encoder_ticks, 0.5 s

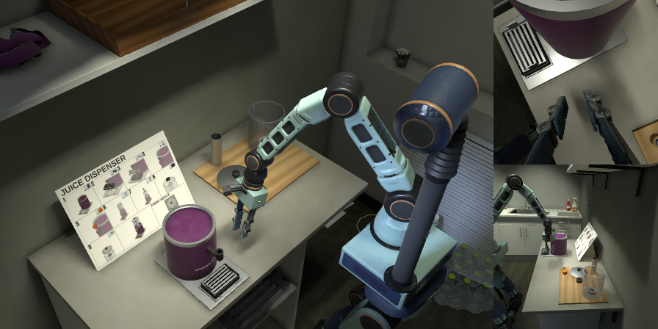R joints -26 32 1 117 23 26 -75, 422 260 905, 3 22 -97, 99 -15 0, 31. Torso joints 395. Base. Camera -401 1051 2245, 52 -52 -68, -69 -72 2
1751,2408,2063,3376,2311,2341,1199,31,395,0,0,2048

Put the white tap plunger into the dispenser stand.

1826,2420,1990,3306,2285,2417,1235,31,395,0,0,2048
